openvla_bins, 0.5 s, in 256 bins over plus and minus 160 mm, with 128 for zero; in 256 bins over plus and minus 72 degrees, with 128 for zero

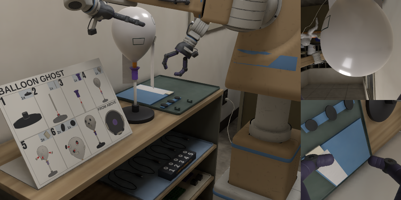R 88 -125 1522, -55 83 11, -71 -39 -59, 50, tips 0 -33 132, 0 33 132. L -101 -276 1211, 55 16 82, -79 -22 57, 126, tips 0 101 126, 0 -103 129. Base. Camera 560, 0 -93 -36

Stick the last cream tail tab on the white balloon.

142 149 168 179 109 109 100 128 128 128 128 128 128 126 129 126 129 131 128 255 128 128 128 128 128 128 128 128 128
